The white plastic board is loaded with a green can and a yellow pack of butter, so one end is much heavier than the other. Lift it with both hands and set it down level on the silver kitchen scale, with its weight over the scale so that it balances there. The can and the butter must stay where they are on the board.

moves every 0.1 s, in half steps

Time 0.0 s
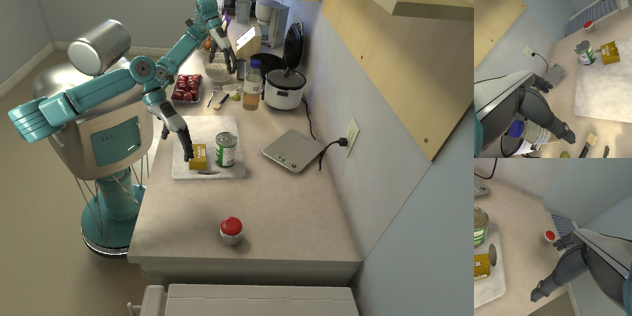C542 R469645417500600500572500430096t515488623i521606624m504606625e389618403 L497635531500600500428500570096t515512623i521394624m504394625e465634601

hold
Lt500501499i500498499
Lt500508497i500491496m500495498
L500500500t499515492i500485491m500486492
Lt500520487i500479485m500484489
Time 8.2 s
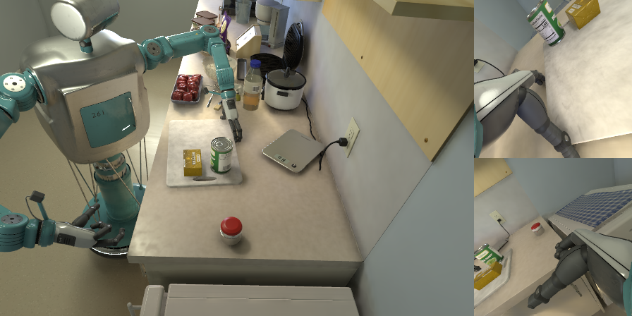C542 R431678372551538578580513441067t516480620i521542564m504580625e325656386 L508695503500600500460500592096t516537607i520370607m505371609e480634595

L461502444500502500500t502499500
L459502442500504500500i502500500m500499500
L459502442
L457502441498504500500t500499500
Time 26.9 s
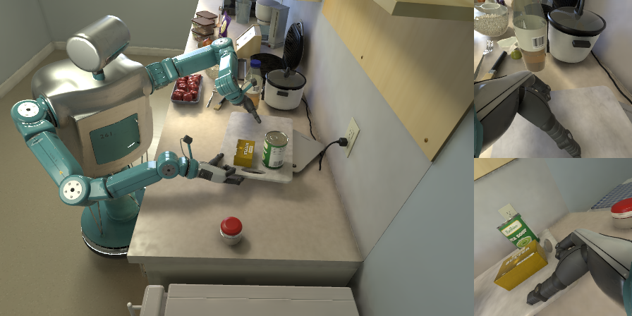C542 R513679433566532568571506430066t519482621i521542564m504583625e396685404 L536678507563573474503464407076t517529616i521458563m504418624e498634565

Re506514498 Le500506498
R498496500
hold
hold
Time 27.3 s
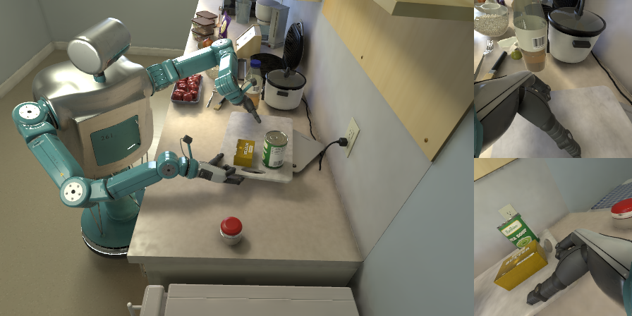C542 R513679433566532569571506430066t519482621i521542564m504583625e396686403 L536678508564573474503464407076t517529616i521458563m504418624e498635565

hold
hold
R506496504 L504496504
R512494509492504496500 L511494511
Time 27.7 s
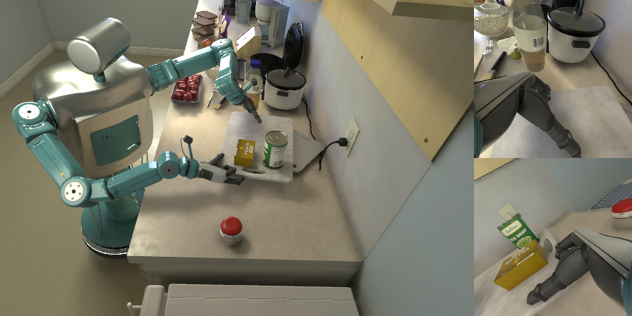C542 R514679434566532568571506429066t519482621i521542564m504583625e397686404 L537678508564573474503464407076t517529616i521458563m504418624e498635565

R519494517492504498500 L519496515502502500500
R525494519492504500500 L525496519
R531496522492504502500e533470522 L531494522
R533496526492504502500e533462520 L537494524502502500500
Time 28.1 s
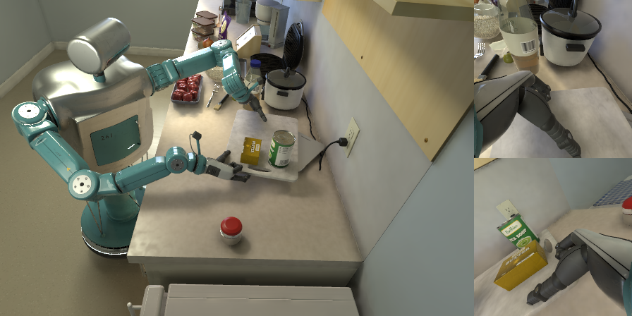C542 R520679438565534568569510429066t519482621i521542564m504583625e402683407 L544678512563573473502464407076t517529616i521458563m504418624e497638568

R536498528492504500500e535460524 L541496526
R538500530492504498500e534464528 L542498529502502500500
R538502528492504496500e534468534 L544500529
R538504528e534472538 L545502527502502500500
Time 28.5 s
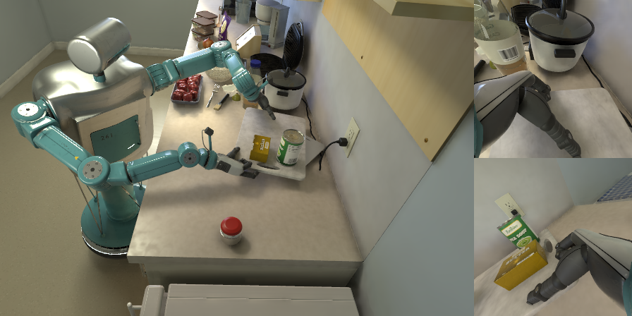C542 R528680444565535567568512428065t519483621i521542564m504583625e409674413 L553679517563573472500464407076t517529616i521458563m504418624e496640571

R535504526490504493500e532474540 L541504524502502500500
R531508524490504493500e528478540 L535508522502502500500
R523514517490504493500e520484531 L525512517502502500500
R513518511e515492521 L513516511
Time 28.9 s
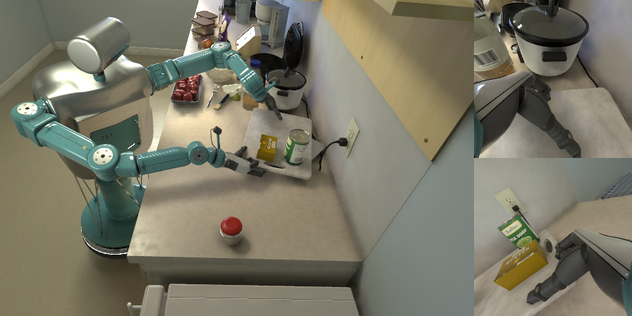C542 R534684448567535566567512426065t519483621i521542564m504584625e414669420 L560683521562573472499465406076t517529616i521458563m504418624e496642572

R506520502 L504518504
R502516498492502496500 L498514500
R502510498492502504500 L496512500
R504504498494502508500e513468513 L496508500e502512500
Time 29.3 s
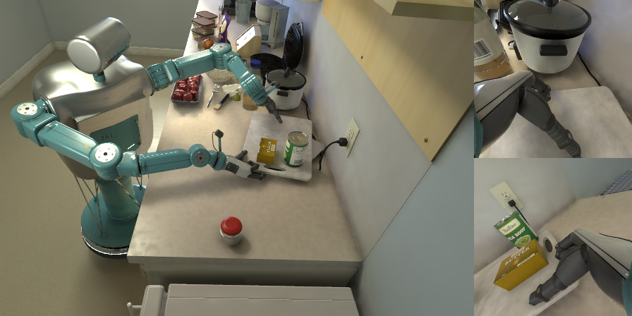C542 R535687448566537565566513426065t514483621i521542564m505584625e415669422 L561686521562573472499465406075t517529616i521458563m504419624e496643573

R502496498496500506500t490497498m499495501 Lm502506499
R500496498t491497497m498492501 L498500500
Rt491501498m498490501
Rt492502498m501489500 Lm500504499
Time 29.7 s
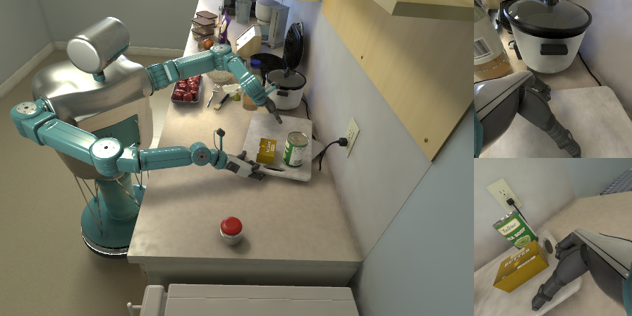C542 R535687448565539565566514426066t510480619i521542564m501581626e415665423 L561687521562573472499465406074t517529616i521458563m506421624e497645573

Rt492501498m504489499
R498500496498500502500t493500499m505490498 L498500504
R495498488499500510500 L497498510
R491494481499500512500 L497498516
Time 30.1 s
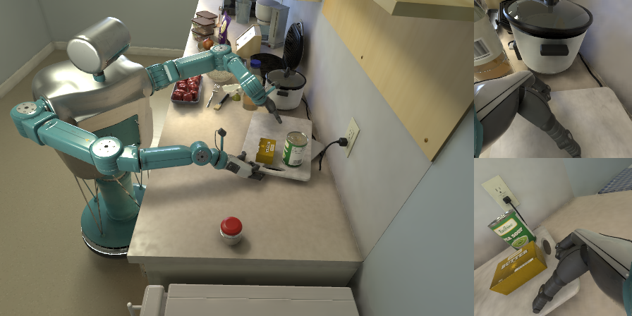C542 R534687447563542565564518426065t507478618i521542564m504574625e416664423 L561687522562573472499465406073t517529616i521458563m505423623e496645573

R488492473 L497496518
R488492467498500502500m499511500 L497496520
R488494465t496501499m499511500 L497496518
R488492465t496501499m498510499 L497492514500500500500
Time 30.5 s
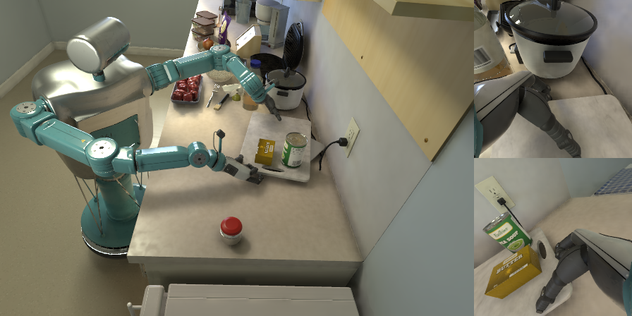C542 R532686441563543565564520426067t502480617i521542564m504582625e414663419 L560686526562573472499465406073t517529616i521458563m505425623e495647576

R488490471504498504500t497501499m499509498 L498486508
R487482481504498502500m500501500 L500476504
R485470487500498496500m501497501 L500464502
R480464491498500494500m501494501e482478463 L496454494
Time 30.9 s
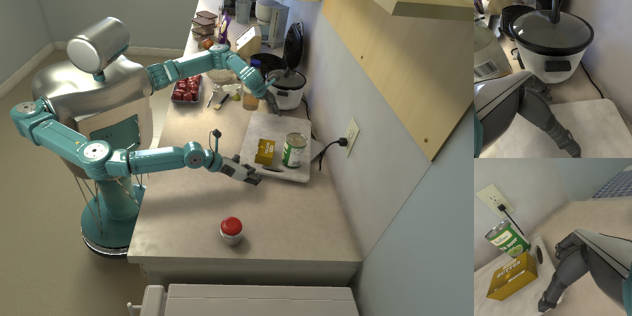C542 R529681437562542566565520427067t500481617i521542564m504584625e411661414 L560680527562573472499465406073t517529616i521458563m505425623e494646577

R480462493498500496500t500499500e482472467 L491454483
R480466495498500496500m500498500e484476471 L487456475
R480468495500500496500 L486458467
R480476497 L484466465
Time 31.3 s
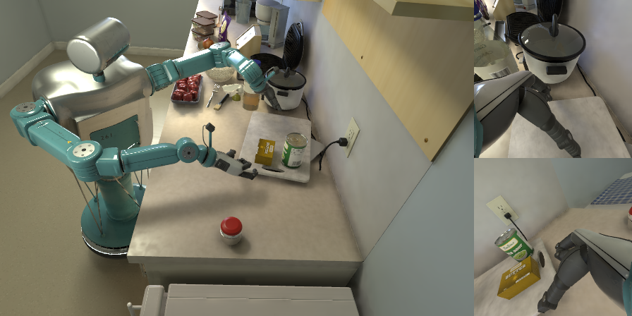C542 R525674436564540566565518426066t500481617i521542564m504581625e408657408 L558671521562573472499465406073t517529616i521458563m505425623e496642573

R486482499500500498500 L488476471e503474482
R492488502 L493486482
R496494500
hold
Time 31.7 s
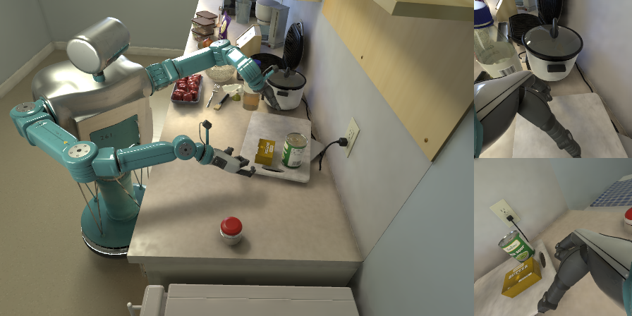C542 R523672436564540566565517426066t500481617i521542564m504581625e406655406 L556669518562573472499465406073t517529616i521458563m505425623e496638570

hold
hold
R498504500498498498500 L492492498496500498500t499486506i500504512m499481502
R498510502496498498500 L482484491492500496500t498477509i500495543m499477502
R498516502494498498500 L473474484488500495500t498485506i500467559m499475501
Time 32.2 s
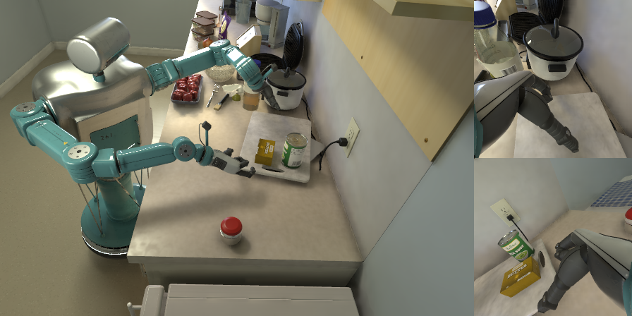C542 R523673436564540566566515427066t500481617i521542564m504581625e406656405 L555667517563572470498463407066t516517621i521463581m505409625e496639571

R498520502492498496500 L463468480486500493500t499499500i501434543m499480498
R498526502490496493500 L453462475482500493500t500511494i500437513m500482494
R498530506490496493500 L448458471478500491500t502516492i500451490m500484492
R502530508490496493500 L444460469477500491500t500517490i500473487m500483488
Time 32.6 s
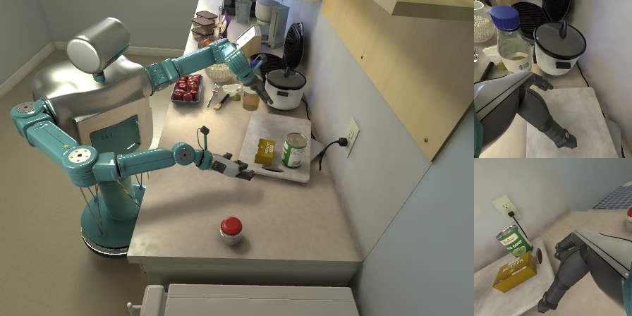C542 R523678437564542565568508427066t500481617i521542564m504581625e405659405 L546660512567564462496452413096t516521618i521391621m504385620e495638572

R504530508488496493500 L442464467477500491500t499514489i500482488m500489491
R508526508490498493500 L448472469480500491500t498509491i500488490m500490491
R510520509494498496500 L455478473482500493500t500504495m500494495
R510512509496500498500 L467486480486500493500i500496497
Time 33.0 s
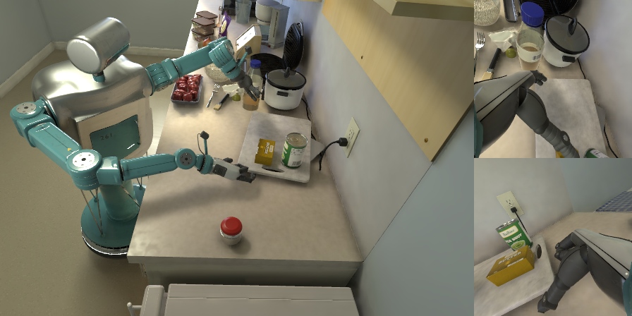C542 R524684438564544563570501428066t500481617i521542564m504581625e406664406 L535653506571553453493440421096t515536607i521371607m504371609e494636573

R508508506498500498500 L475490487488502495500t500501499
L486496493
hold
hold
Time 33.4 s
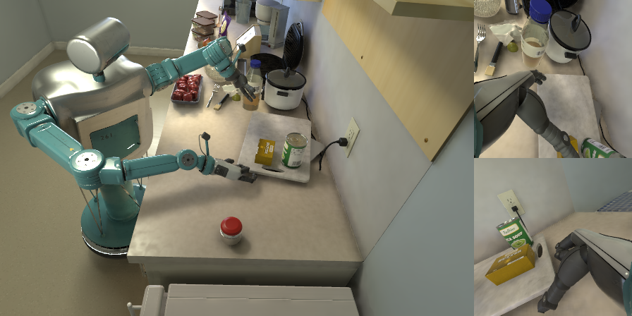C542 R525685439564544563570500429066t500481617i521542564m504581625e407665407 L531652504572549450491436424096t515536606i521370607m504370608e494636573

R504500502
R510500507
R514500509 L500500500
R518500509
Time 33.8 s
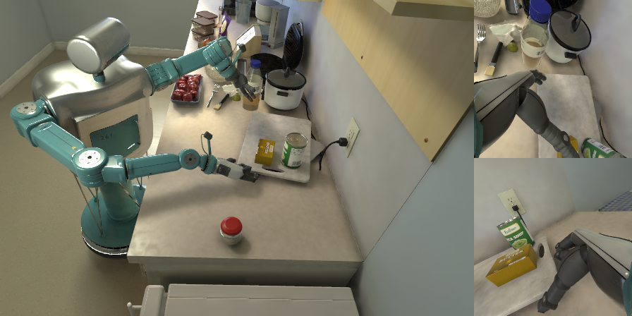C542 R527685440564544563570500429066t500481617i521542564m504581625e408664409 L531652504571549450491436424096t515536606i521370607m504370608e494636573

R520500509500496500500
R522500507500494500500
R522500507500492500500m501499500
R523498509500492500500t499501501m502497501
